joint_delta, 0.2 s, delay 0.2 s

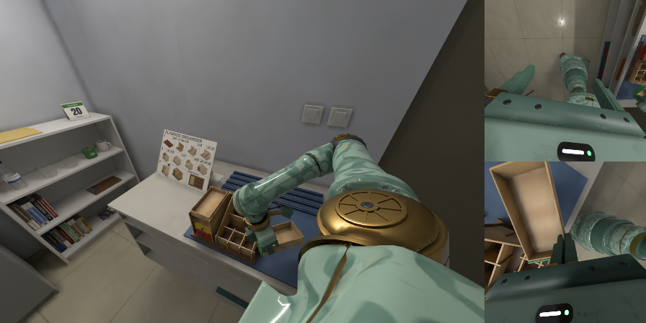R joints 68 81 -96 138 109 -106 38, 200 -341 155, -30 -11 -95, -80 57 19, 2. L joints 139 45 -114 107 159 -111 91, 402 219 461, 0 0 -100, 0 -100 0, 110. Torso joints 425. Base. Head -51 33. Camera 94 -70 663, 52 -66 -54, -78 -62 0

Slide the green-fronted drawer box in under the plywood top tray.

R529274496480511430581498 L500501500500500500499500
